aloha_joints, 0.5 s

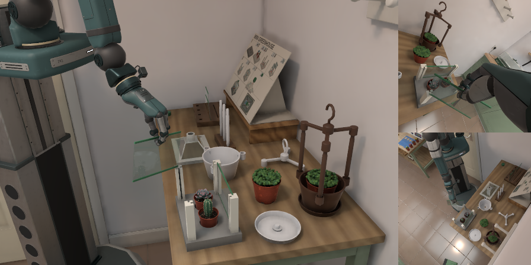R joints 15 40 131 -30 4, 508 -106 251, 5 3 -100, 94 -32 4, 0, tips 15 41 124, 23 54 125, 6 54 126. Torso joints 916. Base. Camera 940 -798 652, -37 82 -43, 92 39 -5
[0.270, 0.691, 2.294, -0.530, 0.076, 0.00, 0.015, 0.041, 0.124, 0.023, 0.054, 0.125, 0.006, 0.054, 0.126, 0.916, 0.000, 0.000, 0.000]

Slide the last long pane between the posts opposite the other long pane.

[0.262, 0.703, 2.259, -0.508, -0.106, 0.00, 0.016, 0.053, 0.121, 0.022, 0.048, 0.124, 0.006, 0.048, 0.123, 0.916, 0.000, 0.000, 0.000]
